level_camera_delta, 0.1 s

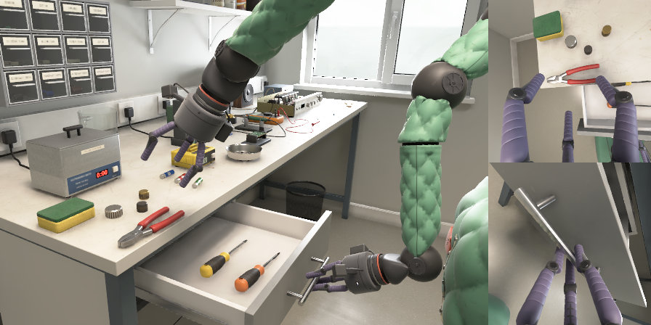R 176 536 759, -76 50 42, -44 -86 24, 19. L -140 238 697, -54 84 10, 17 -1 99, 87. Camera 559, 1 31 95, 100 -2 0

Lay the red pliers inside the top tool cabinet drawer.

R499500498500500500481 L489513511489481495500
